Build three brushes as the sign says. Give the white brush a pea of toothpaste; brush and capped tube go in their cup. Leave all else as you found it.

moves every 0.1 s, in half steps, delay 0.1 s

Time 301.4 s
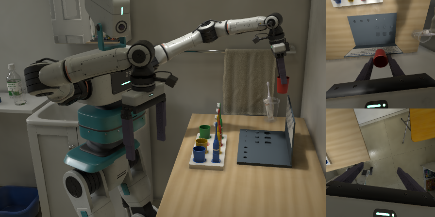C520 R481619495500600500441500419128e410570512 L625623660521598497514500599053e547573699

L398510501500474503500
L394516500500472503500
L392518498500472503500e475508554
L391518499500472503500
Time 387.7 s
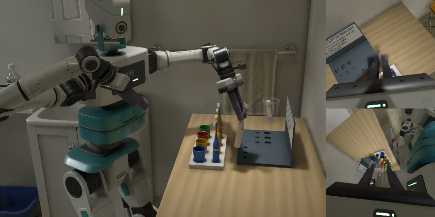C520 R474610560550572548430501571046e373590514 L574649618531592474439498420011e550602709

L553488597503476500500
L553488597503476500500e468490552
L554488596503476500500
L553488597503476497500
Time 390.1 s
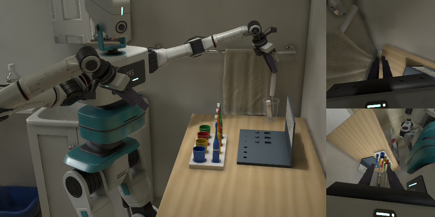C520 R474610560550572548430501571046e373590514 L639635738546587517534500406011e536599732

hold
hold
L500500500
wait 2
L499522498502500499500
L499546498503500497500
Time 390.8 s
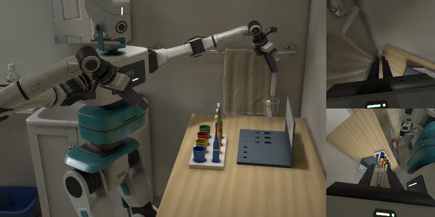C520 R474610560550572548430501571046e373590514 L639635738547587517534500406011e536598731

L498558501
L500560500
L502562499
L499562498
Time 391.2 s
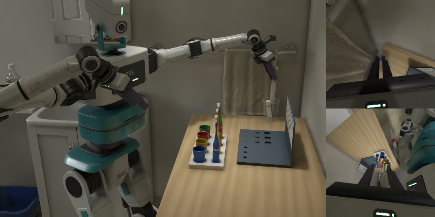C520 R474610560550572548430501571046e373590514 L639647738548586519534501406011e533601734

L498562501
L500560500
L500556500
L499546498
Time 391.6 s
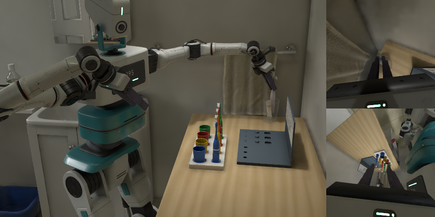C520 R474610560550572548430501571046e373590514 L639661738548586519534501406011e532603735

L497526500
hold
L500500500
hold
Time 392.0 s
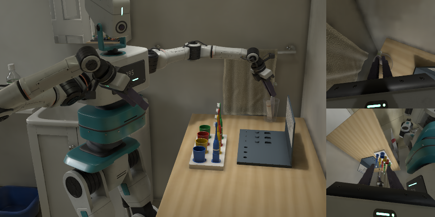C520 R474610560550572548430501571046e373590514 L639667738548586519534501406011e532604735

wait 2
L500504500
L500508500
L500510500
L500508500
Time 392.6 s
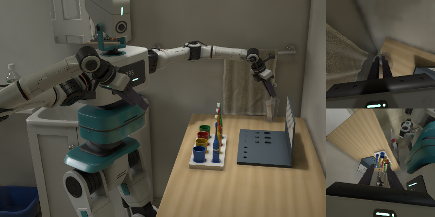C520 R474610560550572548430501571046e373590514 L639668738548586518534501406011e533604735

hold
L500502500
hold
hold
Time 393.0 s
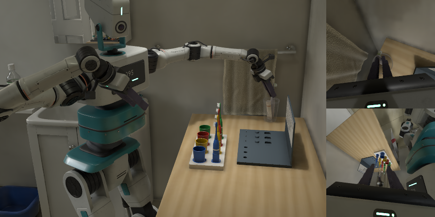C520 R474610560550572548430501571046e373590514 L639668738548586519534501406011e532604735

hold
hold
hold
L500502500500500500529
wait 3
